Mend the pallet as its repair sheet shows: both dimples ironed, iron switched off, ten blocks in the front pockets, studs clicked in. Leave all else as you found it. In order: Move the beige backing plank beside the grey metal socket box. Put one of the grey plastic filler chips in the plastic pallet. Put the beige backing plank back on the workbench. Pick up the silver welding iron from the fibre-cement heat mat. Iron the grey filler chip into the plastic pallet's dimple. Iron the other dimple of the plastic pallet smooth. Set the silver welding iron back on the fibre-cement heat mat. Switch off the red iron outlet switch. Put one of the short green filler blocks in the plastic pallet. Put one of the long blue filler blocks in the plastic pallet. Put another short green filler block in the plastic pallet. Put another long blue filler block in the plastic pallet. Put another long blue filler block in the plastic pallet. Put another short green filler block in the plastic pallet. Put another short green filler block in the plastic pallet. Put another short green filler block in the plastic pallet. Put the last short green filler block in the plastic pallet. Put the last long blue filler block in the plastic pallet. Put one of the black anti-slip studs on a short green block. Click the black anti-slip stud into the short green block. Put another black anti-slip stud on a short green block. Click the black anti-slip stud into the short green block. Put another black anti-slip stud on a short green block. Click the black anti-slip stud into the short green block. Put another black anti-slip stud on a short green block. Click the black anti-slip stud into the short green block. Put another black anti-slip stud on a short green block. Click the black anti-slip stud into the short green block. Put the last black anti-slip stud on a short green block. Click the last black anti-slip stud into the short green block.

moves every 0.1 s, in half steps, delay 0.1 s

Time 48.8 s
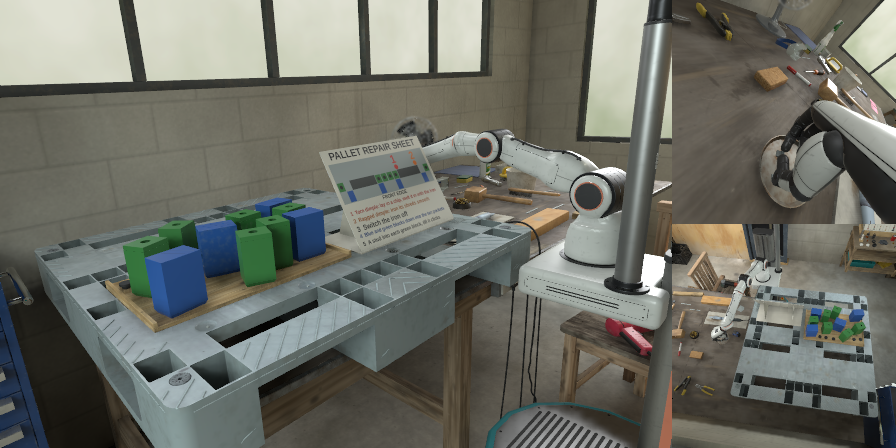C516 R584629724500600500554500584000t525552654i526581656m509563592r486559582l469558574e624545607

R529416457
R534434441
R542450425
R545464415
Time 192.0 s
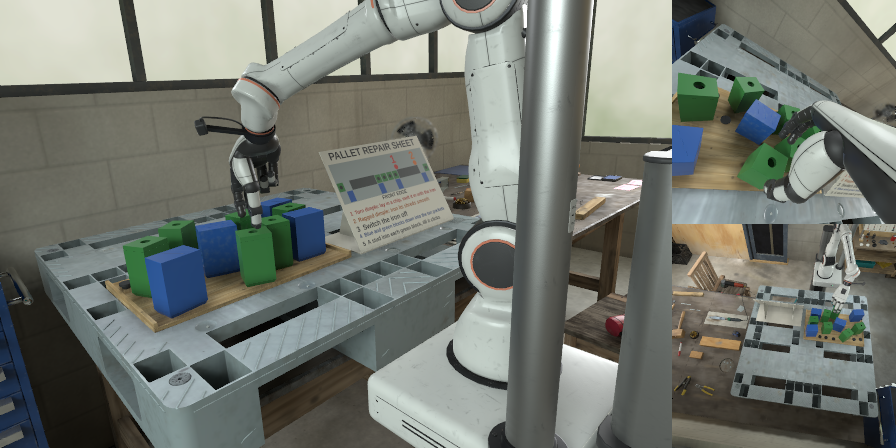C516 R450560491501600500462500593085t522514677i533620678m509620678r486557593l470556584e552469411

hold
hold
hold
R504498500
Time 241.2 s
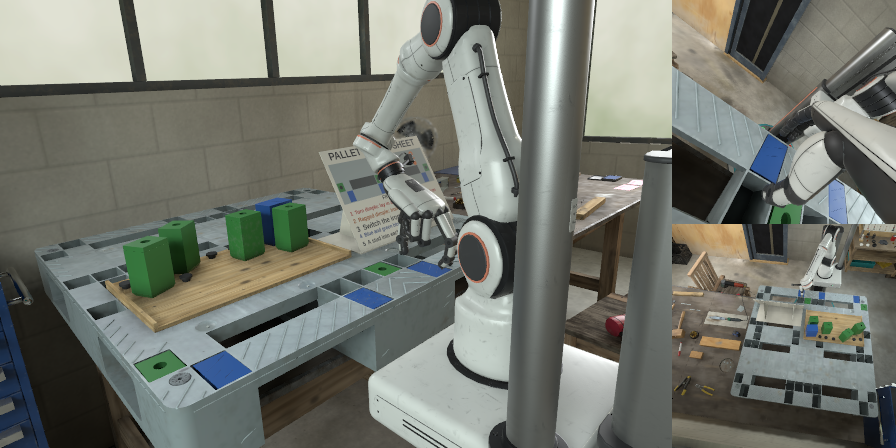C516 R547591500499600500569500427098t521507677i534626678m509626678r486557591l469555584e550475438

R424456504500466498500t500500499i500501500m500499500r500500502l501500501
R424462502500464500500t500508500i500495500m500495500r500500499l500500499
R426466504500462502500t499496500i500500499m500501500r500500502l500499501
R426466506500462500500i500499500
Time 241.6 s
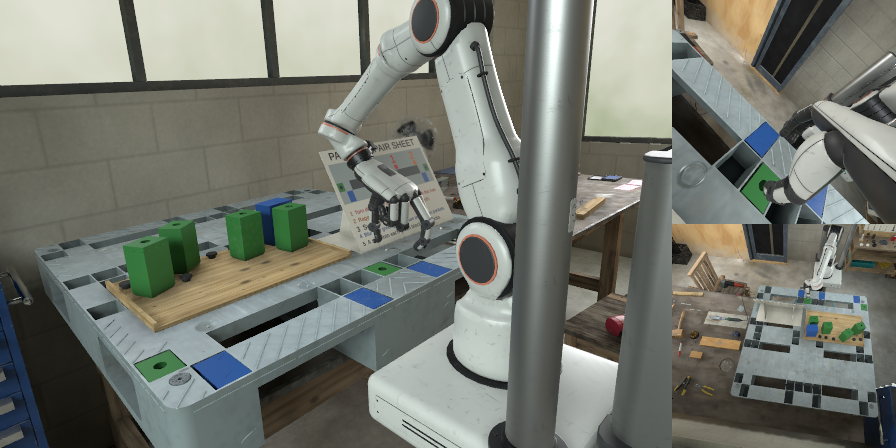C516 R531581501500600500585500447087t522514677i534623678m509621678r486557592l470556584e546474433

R426464510500462500500i500502500
R428464512500464502500t500498500
R429464518500464502500
R429464522502464502500
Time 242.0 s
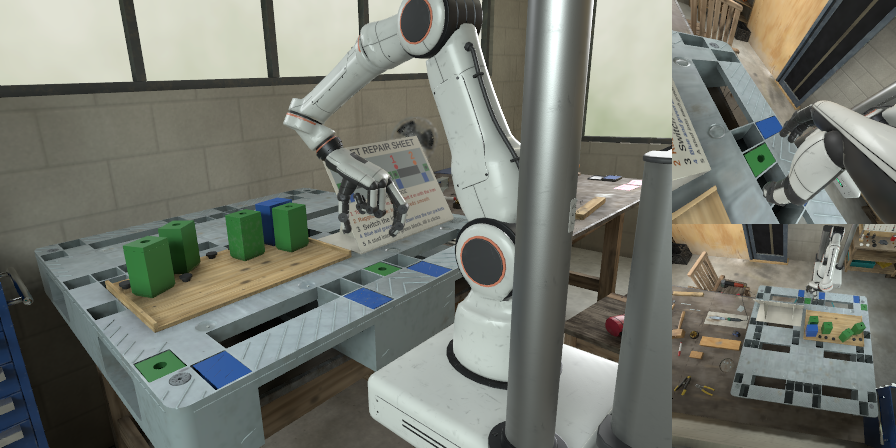C516 R515574504500600499596499472093t521510677i534624678m509623678r486557594l470555584e541474432

R429462528500462502500
R431462532500462502500
R431462538502462502500
R431464540502464502500
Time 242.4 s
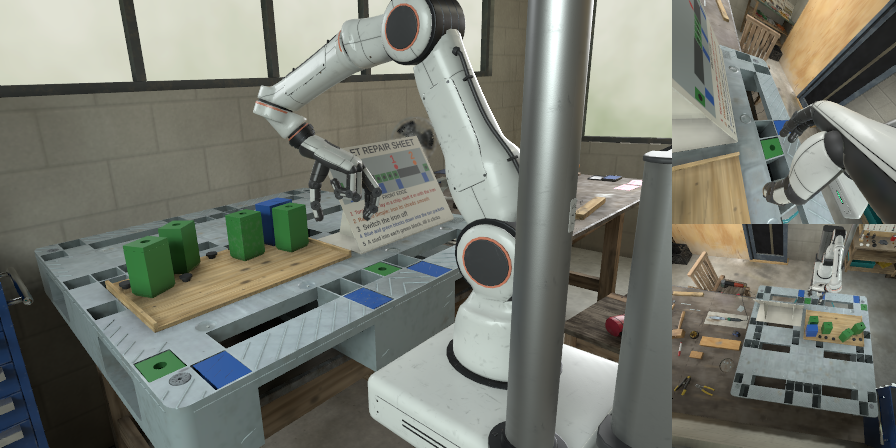C516 R499566511501600499600499501093t521509677i534624678m509623678r486557594l470555584e535476433

R433468542502464502500
R433474544502462502500
R433482542502462502500
R431490542502462502500
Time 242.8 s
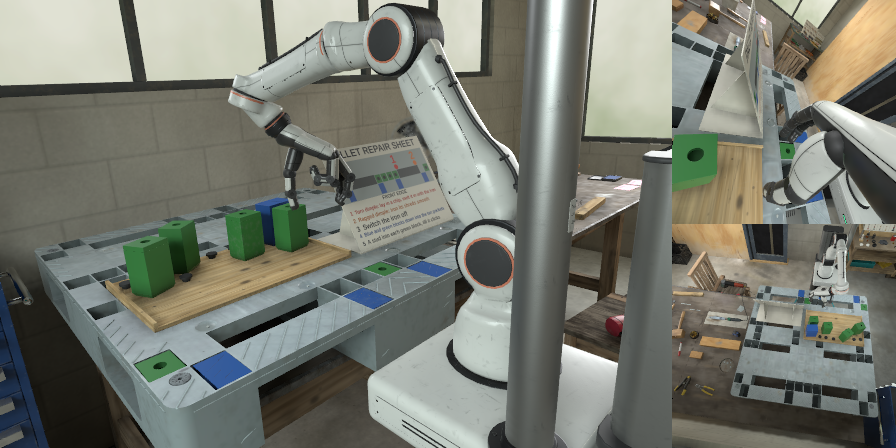C516 R484560520501600499596499528093t521509677i534624678m509623678r486557594l470555584e528480436

R431494542502462504500
R435498542502464504500
R439500544502464504500
R443500548502462502500
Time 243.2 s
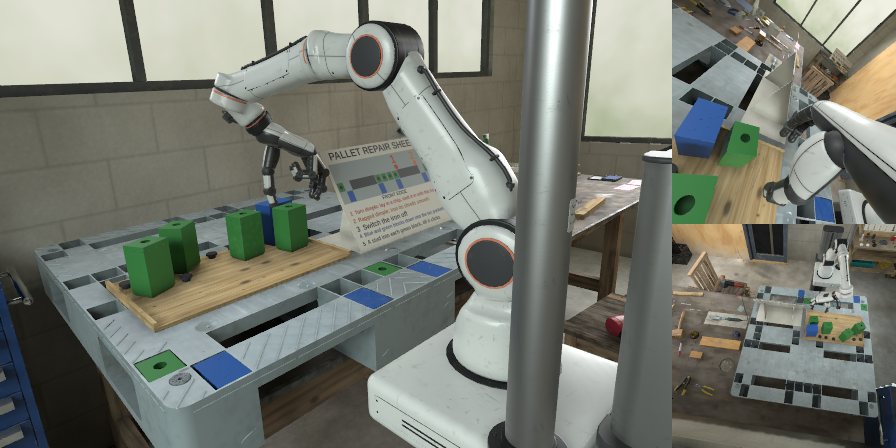C516 R467559530501600499583500556093t521509677i534624678m509623678r486557594l470555584e520486441

R466500557502462504500
R486500564504464504500
R504500558504472504500
R509500542502480504500
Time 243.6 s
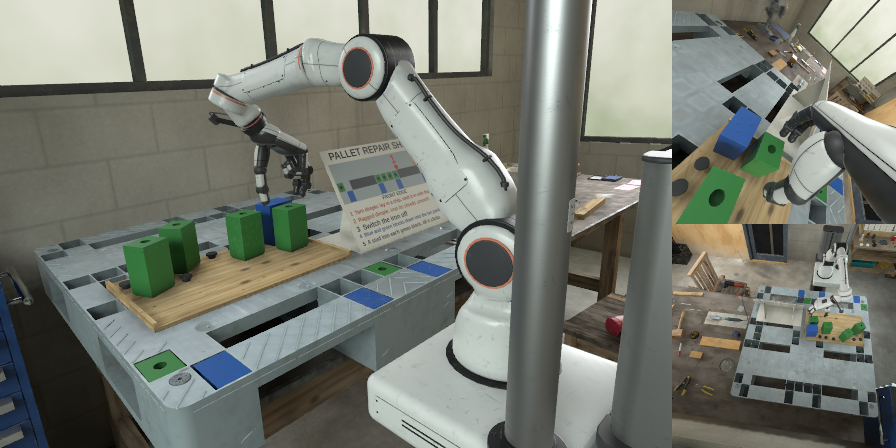C516 R462559541502600499568500574093t521509677i534624678m509623678r486557594l470555584e519489444

R509498526502488504500
R506498514502494502500
hold
hold
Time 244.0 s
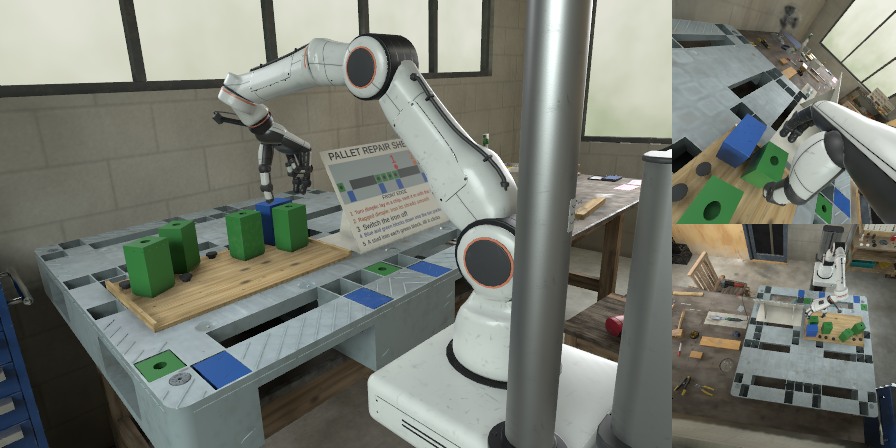C516 R463559546501600499561500579093t521509677i534624678m509623678r486557594l470555584e520488445

hold
R504506502
R504516506
R504526508
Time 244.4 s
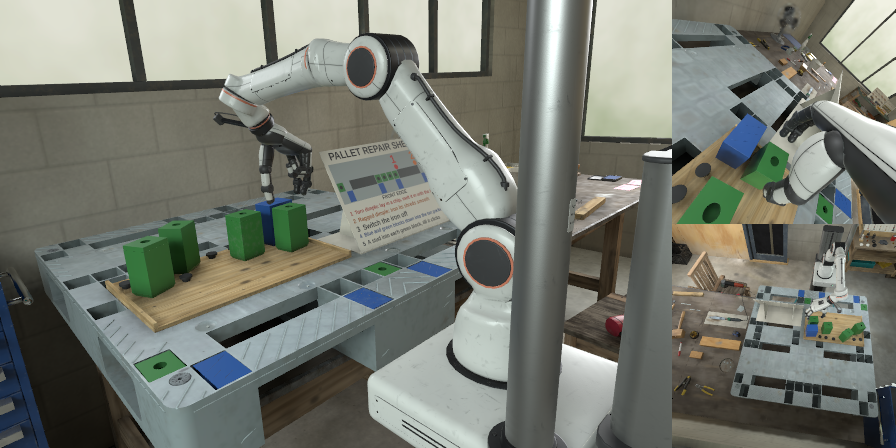C516 R463561547500600499561500579093t521509677i534624678m509623678r486557594l470555584e520489445

R504532508
R504534504
R504530500t500502500i500497500m500497500
R502524500t500508500i500491500m500492500
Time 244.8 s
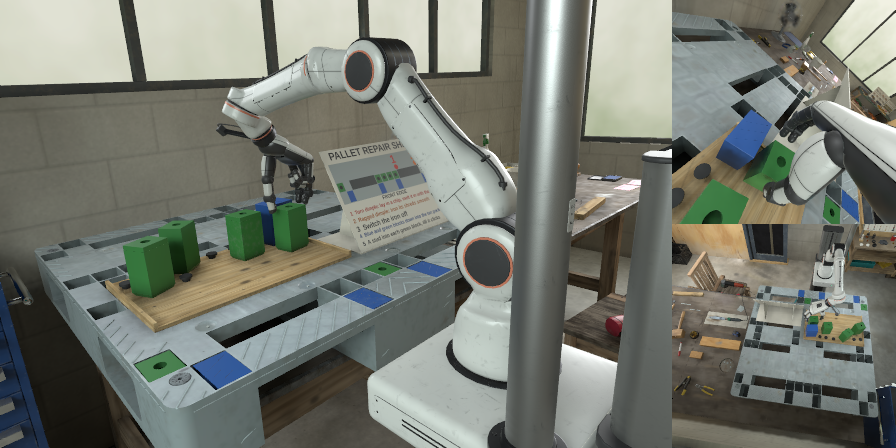C516 R464569548500600499561500579092t521510677i534623678m509623678r486557594l470555584e520490447

R502516500t500512500i500488500m500488500
Rt500511500i500488500m500488500
Rt500503500i500495500m500490500
Rt501503500i500499500m500500499r500500499l500501499
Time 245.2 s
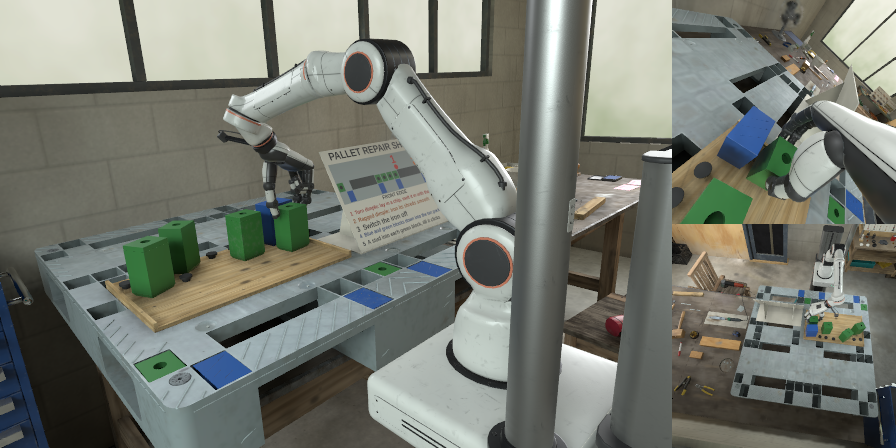C516 R464571548500600499562500579069t521520677i534610678m509610678r486557594l470555584e519490447

R502498498t501517498i499495499m500497498r500500496l501501497
R502494498t502530495i499488498m500491497l501501496
R502478498t502529494i499486498m499488497r500500496l501501496
R502460496t502532493i499480497m499482496r500500496l501501496
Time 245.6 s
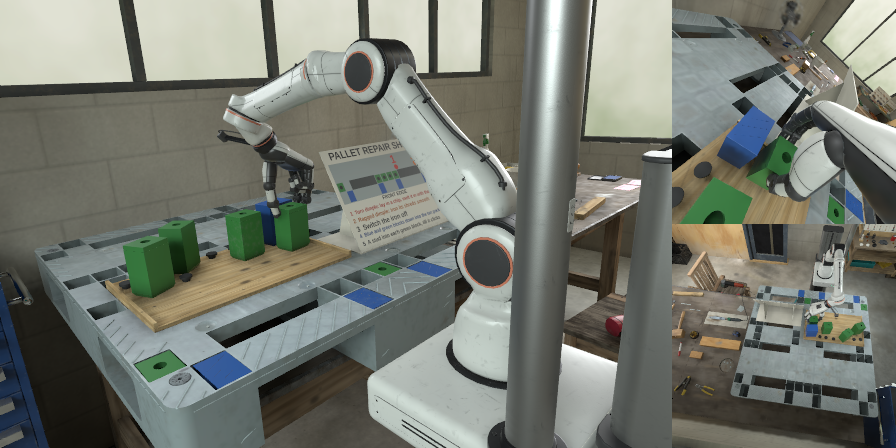C516 R464570548500600500562500579065t521524676i534611678m509611677r486557590l470556580e520490447

R499442480502496500500m499481496r500500496
R501438460500492500500r499501496l500501497
R516458433500484500500t502531494i498482497m500484497r499501496l500501497
R537486417500480500500t502530494i498484497m500485497r500501496l500501497
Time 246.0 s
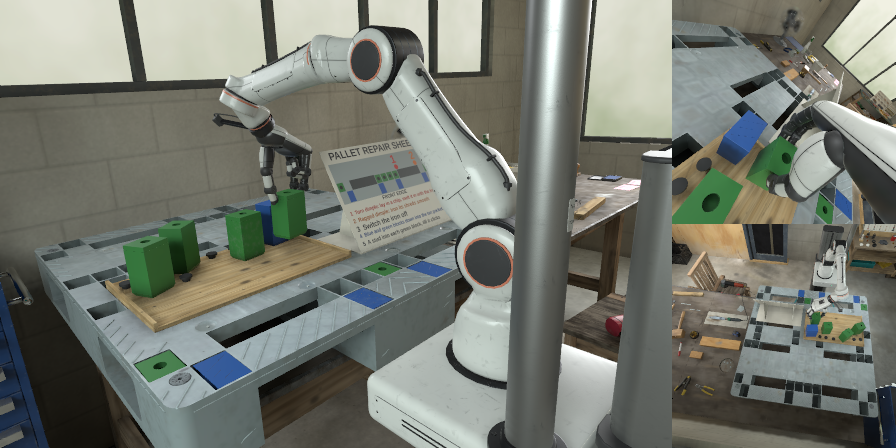C516 R464559540500600500556500583065t521523676i534609678m509609677r486558584l470558576e525483439

R562498420500478500500t502528495i499485498m500486497r500501496l500501497
R582498431498478500500t501527495m499487497l500501497
R592500439498480500500t501525496i499486498m499488497r499502498
R592500441498480500500
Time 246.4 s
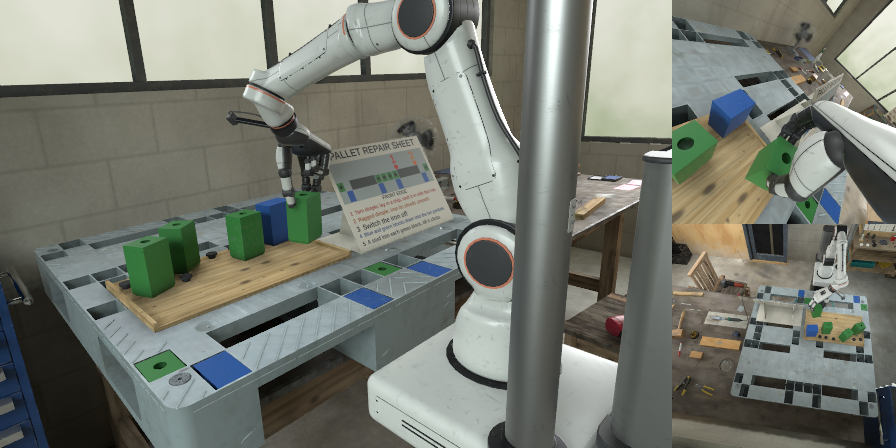C516 R478559526500600501543500590065t521523677i534609678m509609678r486559581l469559573e539473426

R592498441498480500500t501524496i499487498r499502499
R594498443498478498500t501523496m500489497
R601498453500478498500
R603498467500476498500r500501499
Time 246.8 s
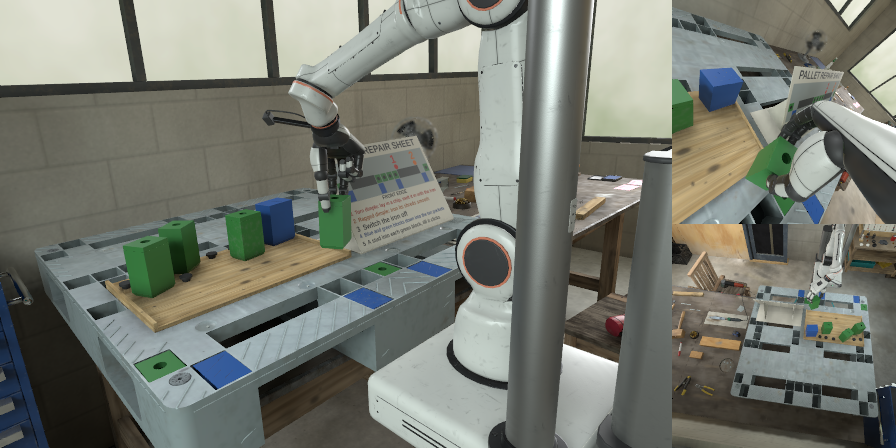C516 R497560514500600500527500596065t521522677i534609678m509609678r485561580l469559572e558468408

R606500487498476498500
R606500505498476498500
R601500527500476498500
R597500545500476498500
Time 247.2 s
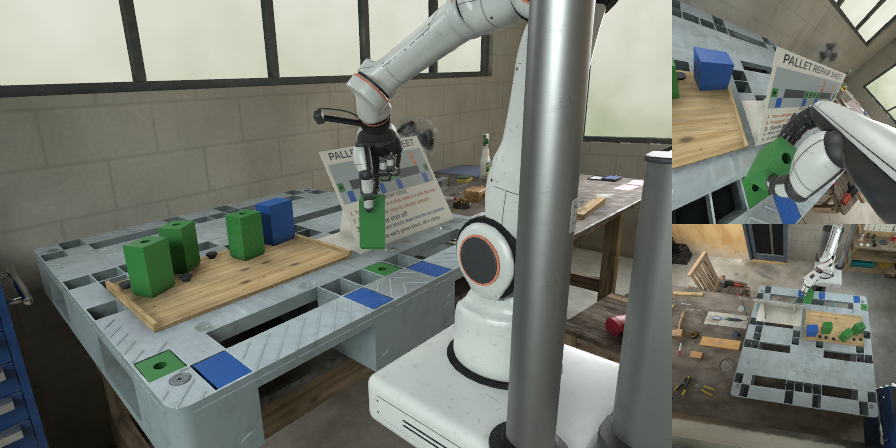C516 R520560512499600499509501600065t521522677i534609678m509609677r486561579l469559572e569469392

R592500557500478498500
R586500563502480498500
R584500565502480498500
R582500566502480498500
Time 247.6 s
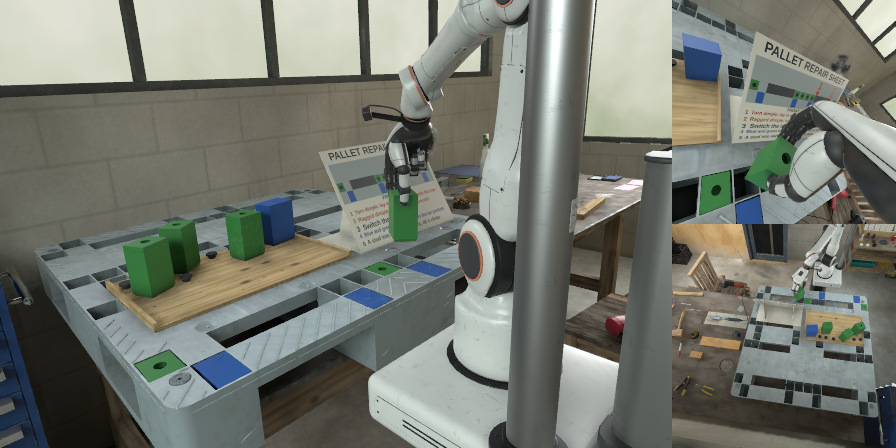C516 R541561526500600499490501599065t521522677i534609678m509609677r486561579l469559572e562469396

R584500567502478500500
R584500565502478500500
R584500567504478498500
R582502568504480498500
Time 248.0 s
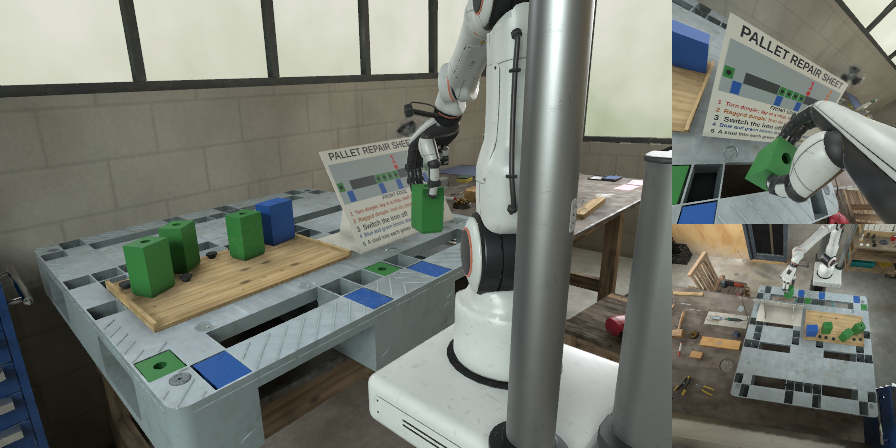C516 R557561539499600499475501597065t521522676i534609678m509609677r486561579l469559572e561468408

R584502567502480500500
R586502567502478500500
R584500565502478498500
R582500564502480498500
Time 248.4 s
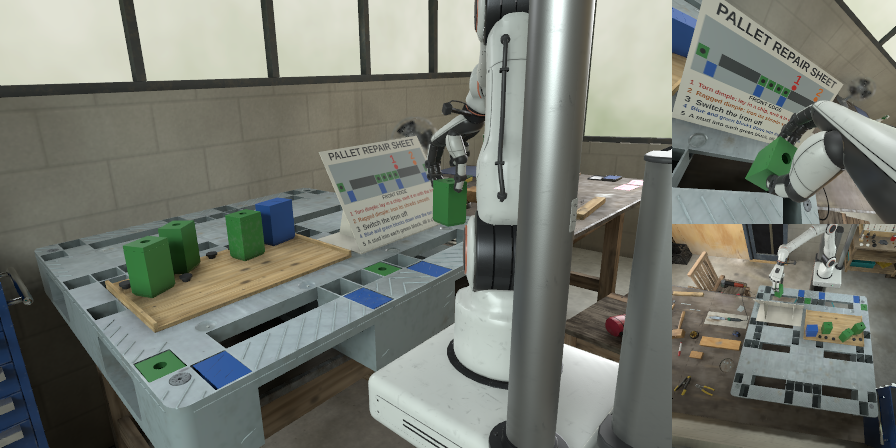C516 R576562554500600499459500591065t521522676i534609678m509609677r486561579l469559572e566471427

R582500564502480500500
R584502565502480500500
R582502566502480500500
R578500562502480500500
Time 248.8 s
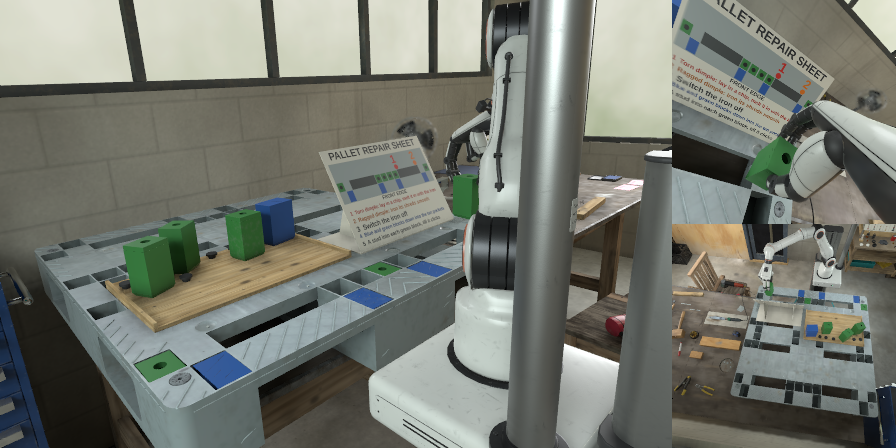C516 R593562569500600499445500584065t521522676i534609678m509609677r486561579l469559572e577480447

R572502554502482500500
R563508548502484498500
R551512540502488498500
R529518523
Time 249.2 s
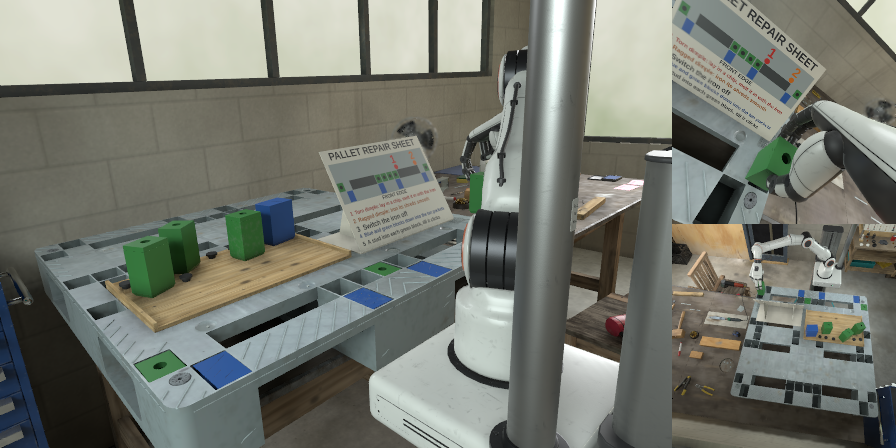C516 R610564582500600499433500574065t521522676i534609678m509609677r486561579l469559572e591501467

R508520506
R498512498502500500500t502524496
R498504498
hold
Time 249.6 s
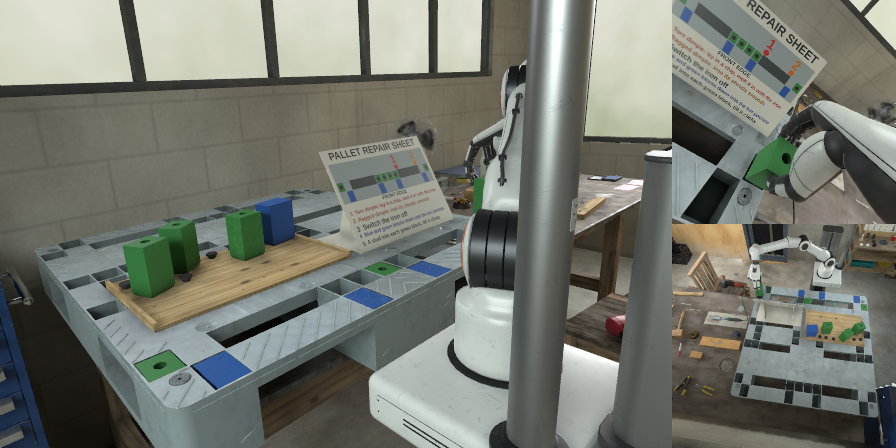C516 R611568583500600500433500574065t521522677i534609678m509609677r486561579l469559572e592503469

hold
hold
hold
hold
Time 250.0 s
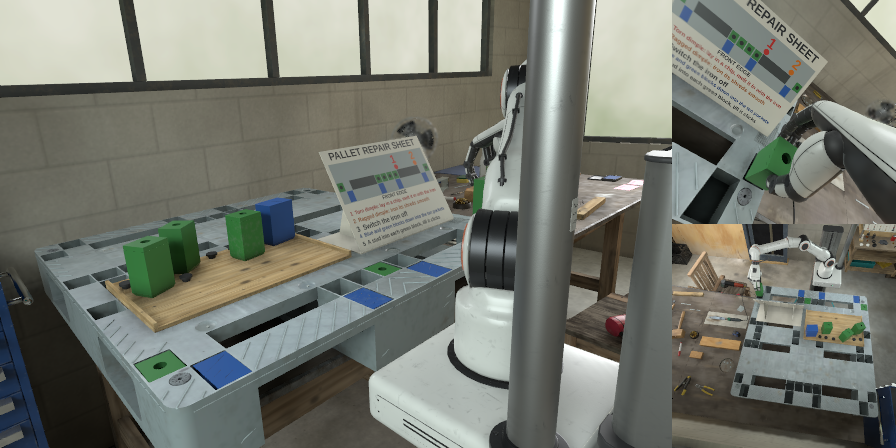C516 R611568583500600500433500574065t521522677i534609678m509609677r486561579l469559572e592503469

hold
hold
R498496496
hold
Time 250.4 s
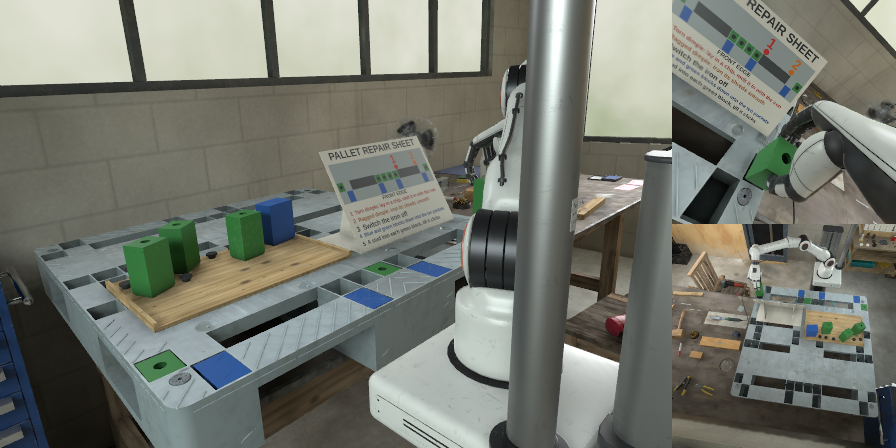C516 R611568583500600500433500574065t521522677i534609678m509609677r486561579l469559572e592503469

R498496496
hold
hold
R498498498
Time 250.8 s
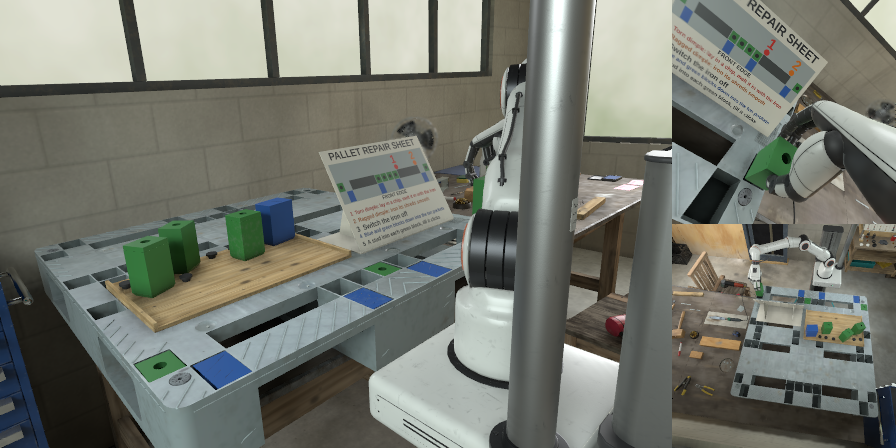C516 R611568583500600500433500574065t521522677i534609678m509609677r486561579l469559572e592502468

R498506500
R496512500502500498500
R496516502
R496514502502498498500
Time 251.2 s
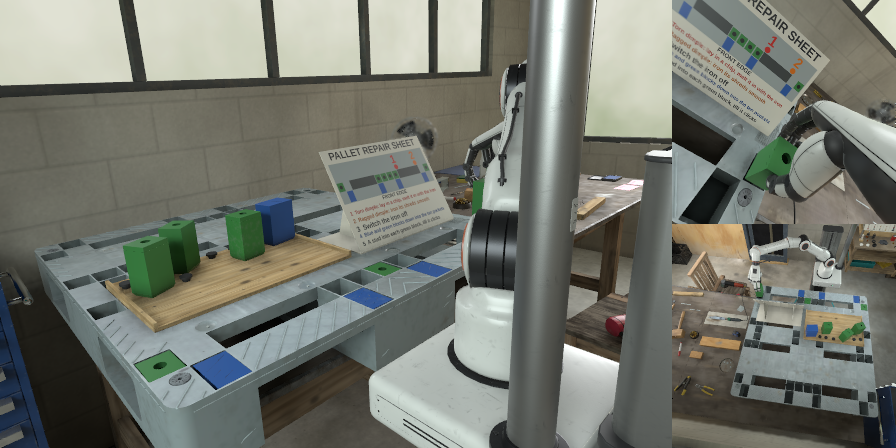C516 R610570583501600501433500574065t521522677i534609678m509609677r486561579l469559572e591502469

R498520500
R498528498502500500500
R498542498
R500556498
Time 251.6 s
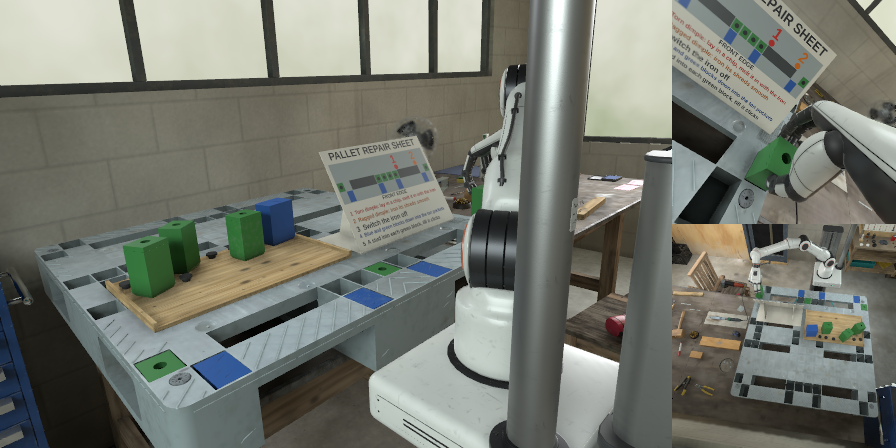C516 R610577584501600501432500574065t521522677i534609678m509609677r486561579l469559572e591503469

R500572498
R500576498
R498564498
R498548496t502518498i499490499m500492499
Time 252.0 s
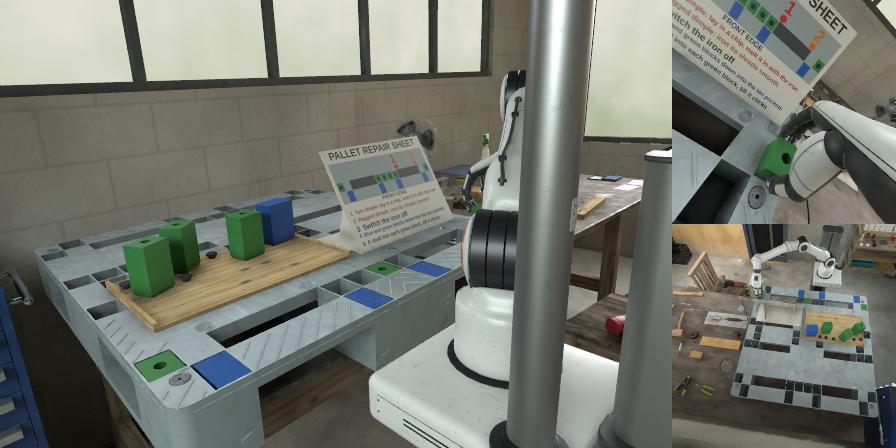C516 R610592584501600501432500574065t521522677i534609678m509609677r486561579l469559572e592505471

R500524496t501506500i500497500m500497500
R500510496t500499500i500501500m500501500
R500502498t500499500i500501500
Rt500498500i500502500m500502500
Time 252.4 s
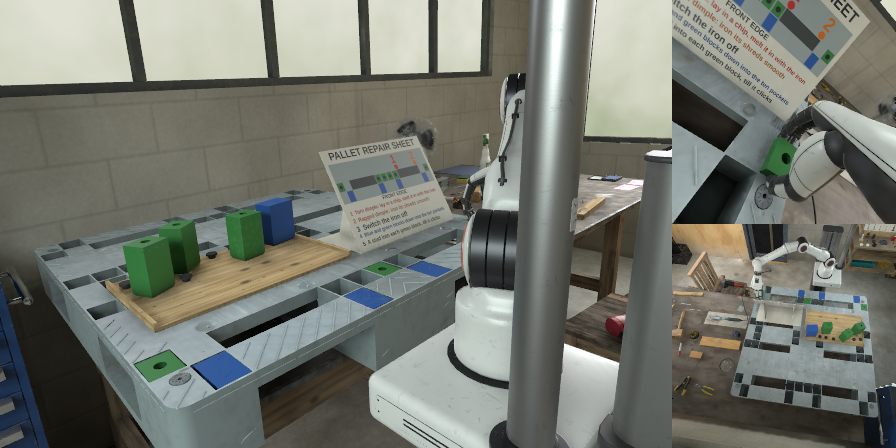C516 R610597584501600502432500574068t522521677i534611678m509610678r486561579l469559572e592506471

Rt500498500i500502500m500502500
Rt500494500i500506500m500505500r500499502l500499502
Rt500491500i500509500m500507500
Rt499491500i499509500r500497508l501497507
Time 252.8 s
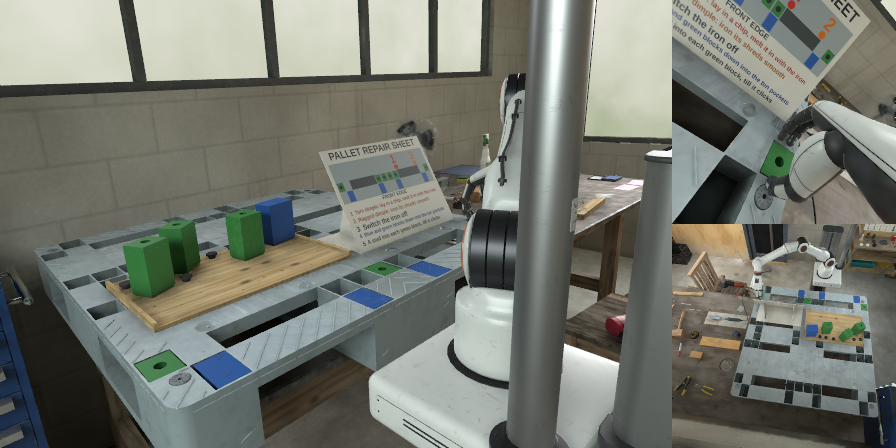C516 R610597584501600502432500574075t522519677i534614678m509615678r486560581l469559573e592506471

Rt499493500r500498505l501498505
R496492494i500501500r500496506l502497505
R488472488498500500500i500498500r500498505l501499506
R469454479498500502500t500499500i500499500m500502500r500498504
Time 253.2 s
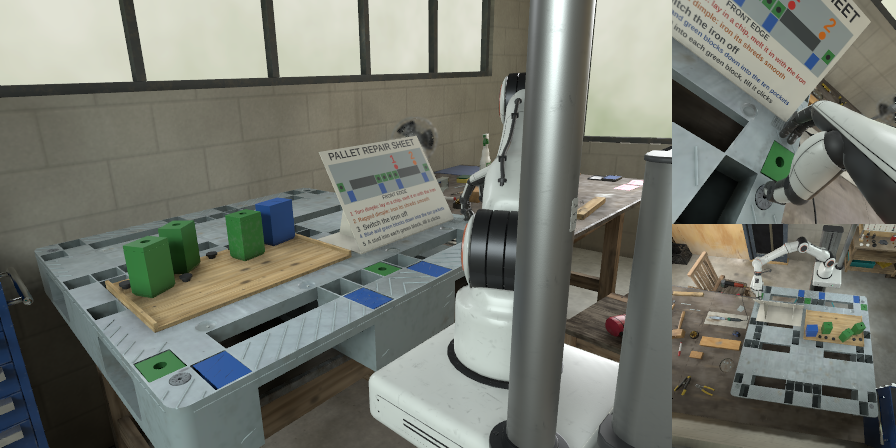C516 R609595583501600501432500574088t521510677i534621678m509619678r486556589l470555581e592505471

R443452460498498502500t501502500r500500503
R422462444r500501502
R412468439r500501502l500500501
R410474439498496500500t500501500r500501502
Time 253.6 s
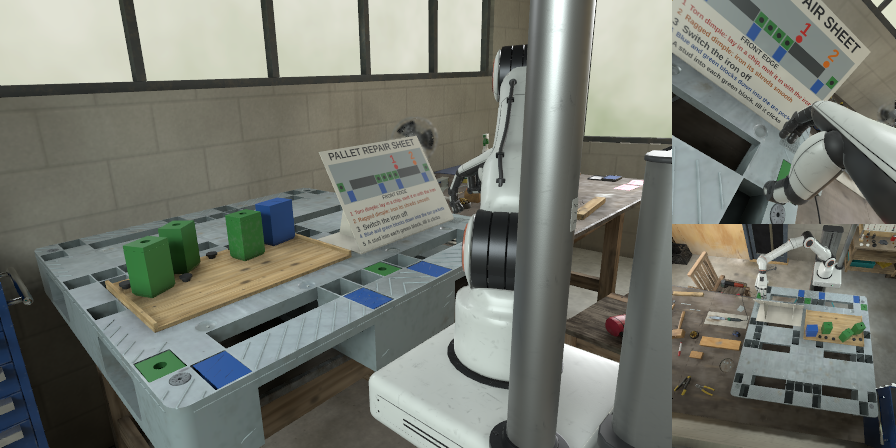C516 R596587574500600501432500573087t521512677i533620678m509620678r486556592l470555584e586494464

R410478437
R410478437498496502500
R410478437
R410476437498496502500
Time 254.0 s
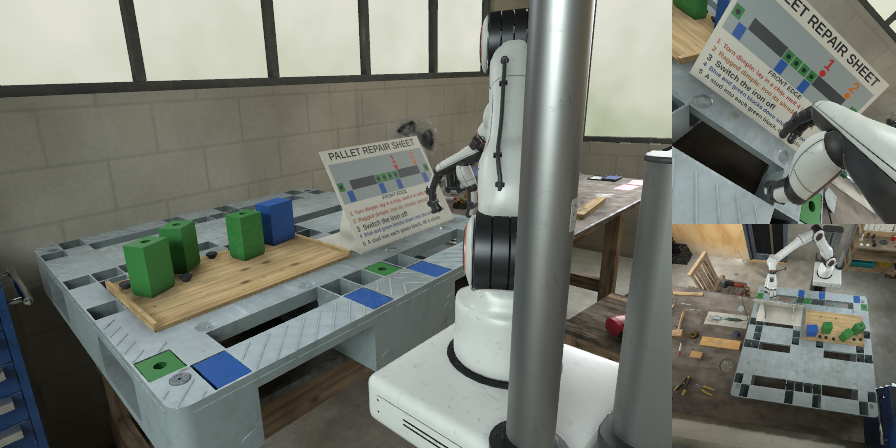C516 R575582559501600501430500572087t521512677i533620678m509620678r486557594l469555585e573479447

R410478439
R410478439
R410478437498496502500
R412476437
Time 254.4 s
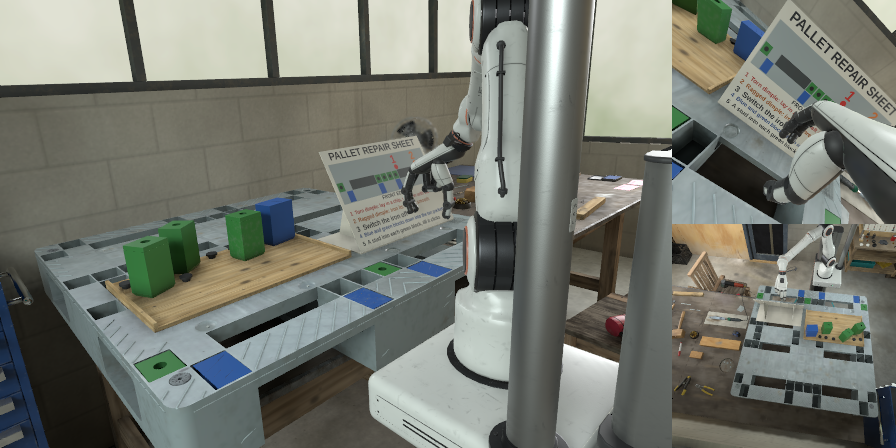C516 R557578548500600500429500571087t521512677i533620678m509620678r486557594l469555585e567474436

R412476439498496500500
R410476439
R410478439500496502500
R410478439500496502500
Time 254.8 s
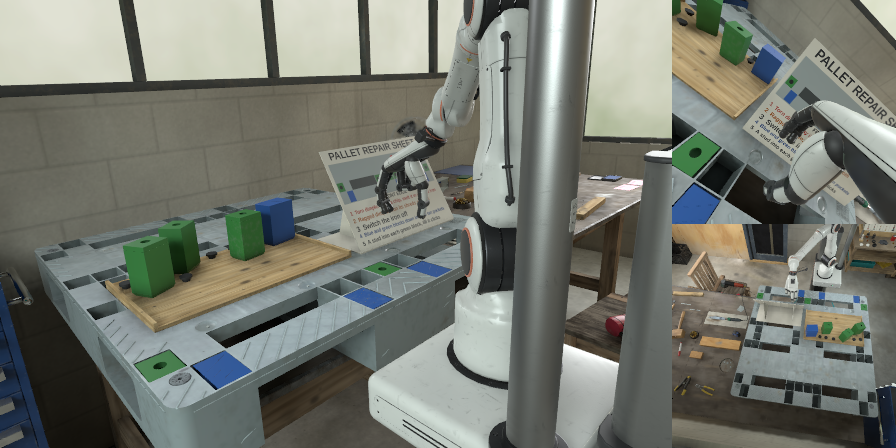C516 R538573535501600500428501569087t521512677i533620678m509620678r486557594l469555585e562470422

R408478441498496502500
R406476447
R403476457498496502500
R399476467
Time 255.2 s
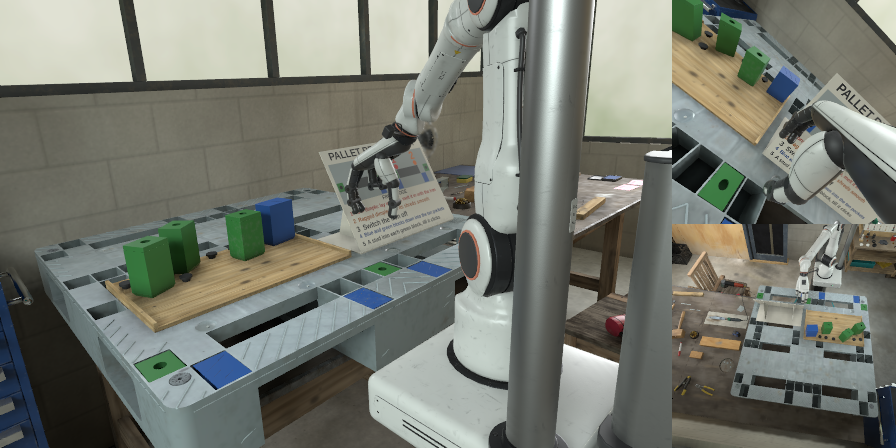C516 R516568522501600500426501567087t521512677i533620678m509620678r486557594l469555585e560468408

R395476481500496502500
R394476495
R394478507
R394480517500496504500
